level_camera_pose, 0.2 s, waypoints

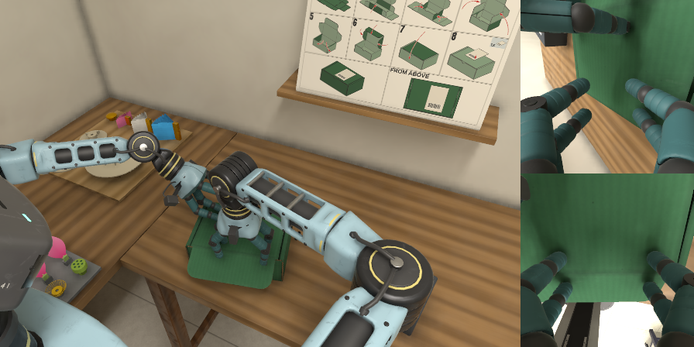R -55 658 507, 1 100 5, 98 0 -21, 79, tips 19 -48 131, 19 48 131, -19 48 131, -19 -47 131. L -100 630 611, 73 66 -18, -64 75 13, 34, tips 18 26 131, 19 -25 131, -19 -25 131, -19 37 132. Base. Camera 1509, -2 66 75, 100 3 0
R486664377501600505598500479079t500500500i500500500m500500500r500500500 L475657403573566482436575513034t500500500i500500500m500500500r500500500 B500500500

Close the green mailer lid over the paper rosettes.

R486665377501600505598500479080i500501500 L474656414576565492435574484035r500495500
